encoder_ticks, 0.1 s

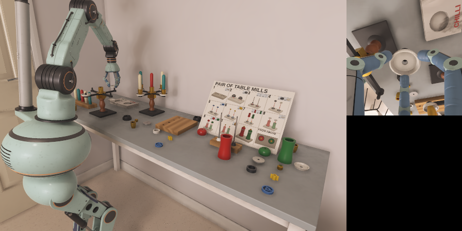R joints -31 26 92 -7 56 80, 444 263 183, 1 -3 -100, 70 -71 2, 49, tips 0 -31 147, 29 17 146, -28 17 146. Torso joints 266. Base. Camera -415 -940 475, 74 58 -33, 63 -78 3
1695,2346,3092,1968,2681,2962,49,0,-31,147,29,17,146,-28,17,146,266,0,0,2048

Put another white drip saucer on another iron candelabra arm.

1695,2351,3096,1968,2671,2963,34,0,-22,144,18,11,142,-17,10,143,266,0,0,2048
